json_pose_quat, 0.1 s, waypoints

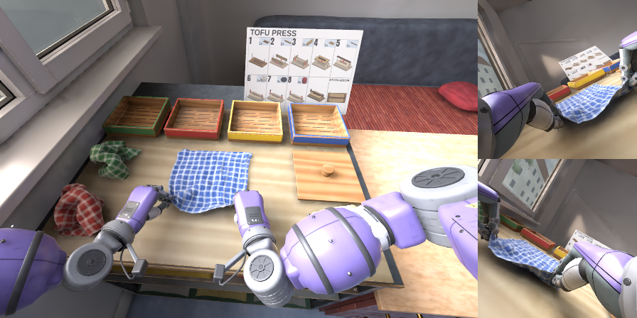R 431 1 44, 53 15 -84, 84 7 54, 0, tips 15 47 123, 22 53 126, 3 46 125, -13 47 121. L 444 187 43, 52 -27 -81, -82 10 -56, 0, tips 15 -44 125, 22 -52 126, 3 -45 123, -13 -47 122. Base. Head 0 50. Camera 173 0 539, 64 0 -77, 0 -100 0
{"right": {"position": [0.431, 0.001, 0.044], "rotation": [0.153, 0.639, 0.714, 0.243], "gripper": 0.000, "thumb": [0.015, 0.047, 0.123], "index": [0.022, 0.053, 0.126], "middle": [0.003, 0.046, 0.125], "ring": [-0.013, 0.047, 0.121]}, "left": {"position": [0.444, 0.187, 0.043], "rotation": [0.120, -0.607, 0.731, -0.287], "gripper": 0.000, "thumb": [0.015, -0.044, 0.125], "index": [0.022, -0.052, 0.126], "middle": [0.003, -0.045, 0.123], "ring": [-0.013, -0.047, 0.122]}, "base": [0.000, 0.000, 0.000], "head": [0.002, 0.872]}

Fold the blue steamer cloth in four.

{"right": {"position": [0.431, 0.001, 0.043], "rotation": [0.153, 0.639, 0.713, 0.243], "thumb": [0.021, 0.083, 0.099], "index": [0.018, 0.024, 0.111], "middle": [0.006, 0.035, 0.118]}, "left": {"position": [0.442, 0.189, 0.043], "thumb": [0.021, -0.085, 0.098], "index": [0.018, -0.024, 0.112], "middle": [0.006, -0.037, 0.118], "ring": [-0.013, -0.048, 0.122]}, "base": [0.000, -0.001, 0.000], "head": [-0.011, 0.874]}
